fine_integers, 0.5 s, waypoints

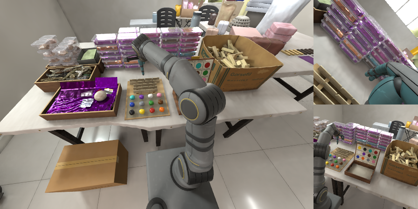R 577 153 188, 12 -1 -99, 99 -4 12, 81, tips 13 -10 103, 20 89 104, 6 90 105. Base. Camera 15 149 535, 62 -9 -78, -14 -99 0
57698,15317,18772,22007,21127,1288,8060,1266,-1035,10330,1978,8892,10431,555,8960,10529,0,0,0

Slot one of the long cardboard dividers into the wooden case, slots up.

57688,15366,18134,22007,21124,1280,8060,1258,-1031,10331,1934,8896,10429,560,8961,10529,-4,-3,-1
